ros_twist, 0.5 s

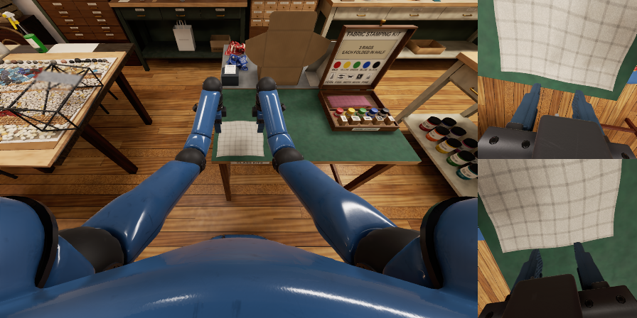R 682 -108 887, 0 1 -100, 100 3 0, 50. L 679 105 888, 0 0 -100, -100 -2 0, 50. Base. Head 0 58. Camera 100 -1 1498, 53 0 -85, 0 -100 0

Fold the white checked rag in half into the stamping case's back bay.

right_twist: {linear: {x: -0.005, y: -0.008, z: -0.066}, angular: {x: 0.00, y: 0.00, z: -0.01}}
right_gripper: {position: 0.050}
left_twist: {linear: {x: -0.006, y: -0.008, z: -0.066}, angular: {x: 0.00, y: 0.00, z: 0.00}}
left_gripper: {position: 0.050}
cmd_vel: {linear: {x: 0.000, y: 0.000}, angular: {z: 0.000}}
head: {pan: 0.00, tilt: 0.00}
